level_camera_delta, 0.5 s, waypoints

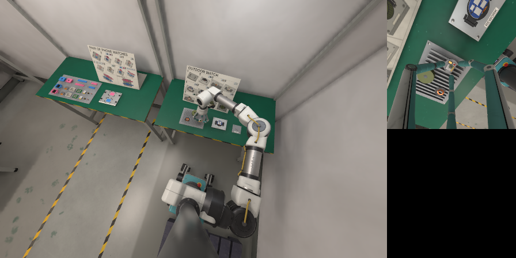R 62 966 458, 0 100 0, -27 0 -96, 40, tips 0 -26 200, 23 14 200, -23 13 199. Camera 1764, 0 93 36, 100 0 0

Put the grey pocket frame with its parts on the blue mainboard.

R496524502501501500501t500500500i499500499m500500500
